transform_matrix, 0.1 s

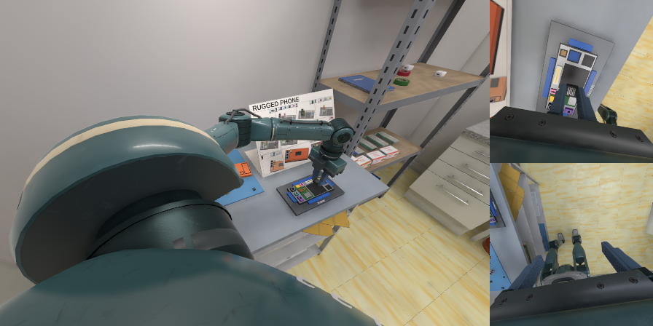R 328 -130 370, 0 0 -100, 0 -100 0, 110. L 532 298 73, -1 0 -100, -5 -100 0, 21. Base. Head 58 43. Camera 73 71 563, 39 62 -68, 85 -53 0
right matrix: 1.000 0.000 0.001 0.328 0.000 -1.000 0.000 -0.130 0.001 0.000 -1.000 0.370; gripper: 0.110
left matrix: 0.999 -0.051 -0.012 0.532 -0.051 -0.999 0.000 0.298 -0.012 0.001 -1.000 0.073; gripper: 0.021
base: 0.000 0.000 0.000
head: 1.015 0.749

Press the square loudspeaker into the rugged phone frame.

right matrix: 1.000 0.000 0.000 0.328 0.000 -1.000 0.000 -0.130 0.000 0.000 -1.000 0.370
left matrix: 0.994 -0.112 0.000 0.573 -0.112 -0.994 0.003 0.279 0.000 -0.003 -1.000 0.064; gripper: 0.000
